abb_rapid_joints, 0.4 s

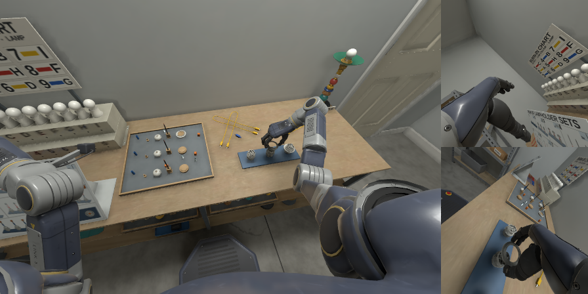R joints 34 48 -6 48 42 -109 -106, 511 -350 107, 1 3 -100, 9 100 3, 54, tips 15 12 124, 24 80 125, 6 80 125, -10 41 61, -22 40 55. L joints 82 28 -73 134 -39 -82 33, 398 457 393, 34 71 -62, -45 -46 -77, 96, tips 15 12 123, 21 -106 124, 4 -106 125, -13 -107 122, -28 -104 102. Torso joints 609. Base. Head -11 53. Camera 105 -14 711, 58 -11 -81, -18 -98 0
T_ROB_R: MoveAbsJ [33.8,47.5,-6.5,48.4,42.2,-108.7,-105.8], vmax, fine, tool0;
T_ROB_R: g_MoveTo 53.5;
T_ROB_R: Set_thumb [14.9,11.6,124.5];
T_ROB_R: Set_index [24.1,79.9,125.3];
T_ROB_R: Set_middle [6.1,80.4,125.4];
T_ROB_R: Set_ring [-10.0,41.4,60.7];
T_ROB_R: Set_little [-21.5,40.3,55.2];
T_ROB_L: MoveAbsJ [81.9,27.8,-72.6,134.4,-39.2,-82.2,33.5], vmax, fine, tool0;
T_ROB_L: g_MoveTo 96.0;
T_ROB_L: Set_thumb [15.0,12.0,123.1];
T_ROB_L: Set_index [21.1,-105.7,124.2];
T_ROB_L: Set_middle [4.0,-106.2,125.3];
T_ROB_L: Set_ring [-12.5,-106.9,121.5];
T_ROB_L: Set_little [-28.1,-104.4,102.2];
Set_torso [608.9];
Set_base [0.0,0.0,0.0];
Set_head [-10.6,53.5];

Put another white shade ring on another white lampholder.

T_ROB_R: MoveAbsJ [34.4,47.7,-7.0,44.8,41.6,-106.8,-108.8], vmax, fine, tool0;
T_ROB_R: g_MoveTo 38.7;
T_ROB_R: Set_thumb [15.1,16.5,124.4];
T_ROB_R: Set_index [23.8,77.3,125.3];
T_ROB_R: Set_middle [6.1,79.7,125.2];
T_ROB_R: Set_ring [-10.1,41.6,60.4];
T_ROB_R: Set_little [-21.2,40.2,55.1];
Set_head [-10.7,53.5];
